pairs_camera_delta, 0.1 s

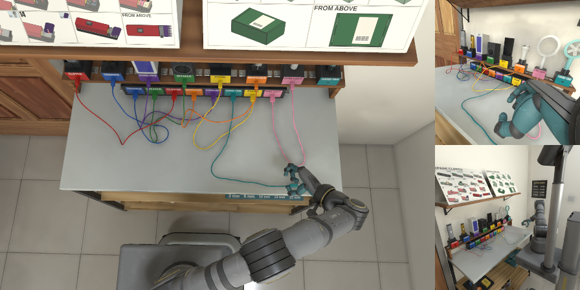R 199 106 1003, -62 20 76, -11 -98 17, 14, tips 14 21 90, 14 58 92, 6 37 62. Base. Camera 1145, 0 -29 -96

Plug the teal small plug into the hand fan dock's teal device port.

position x=+17 y=-4 z=+9 rotation rx=+7.5 ry=+11.5 rz=+0.1 grip=+1 thumb thumb_x=+0 thumb_y=+0 thumb_z=+0 middle middle_x=+0 middle_y=+0 middle_z=+0 | base forward=+0 left=+0 turn_left=+0.0
